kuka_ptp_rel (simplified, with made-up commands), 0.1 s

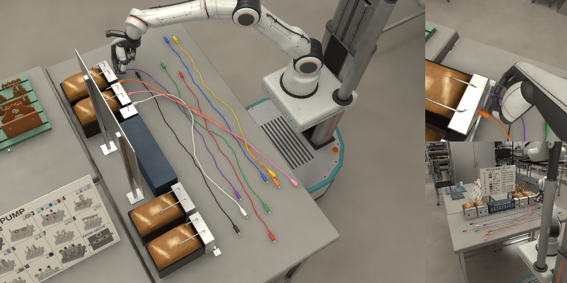R joints 33 44 64 -18 59 54, 738 -395 47, 37 40 -84, -1 -90 -44, 0, tips 26 52 154, 27 79 156, 9 64 89, -14 61 79, -31 60 72. Torso joints 414. Base. Camera 1070 840 1583, -29 -42 -86, -86 51 4

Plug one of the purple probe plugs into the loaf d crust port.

PTP_REL {A1 -0.10, A2 0.40, A3 -0.63, A4 -0.13, A5 0.29, A6 0.02}
